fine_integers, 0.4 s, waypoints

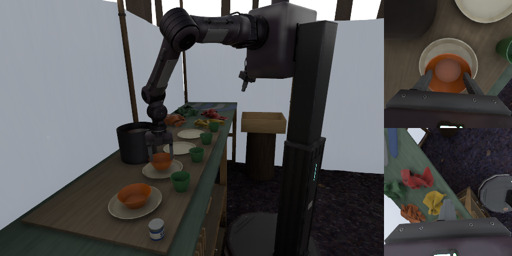R 438 -296 1065, 31 0 -95, -95 -1 -31, 0. L 275 505 873, 1 0 -100, -62 -79 0, 76. Base. Camera -447 923 1266, 73 -61 -30, -65 -76 -4
43815,-29635,106533,-20585,20446,-3214,0,27490,50545,87289,-29684,10268,-86,7591,0,0,0

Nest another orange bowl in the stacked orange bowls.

43789,-29639,106539,-20568,20459,-3256,16,28951,50582,95578,-29765,10045,-34,8029,75,13,-4
